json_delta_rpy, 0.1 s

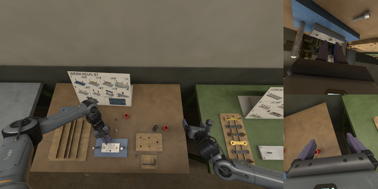R 310 -301 235, 62 -10 -78, -15 -99 0, 94. L 211 228 84, -66 -32 -68, 45 -89 -1, 23. Base. Head 0 69. Camera 216 0 951, 36 0 -93, 0 -100 0

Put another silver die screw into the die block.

{"left": {"position": {"x": 18.9, "y": -6.3, "z": -1.5}, "rotation": {"roll": 0.7, "pitch": -2.9, "yaw": -6.1}, "grip": 0.33}}
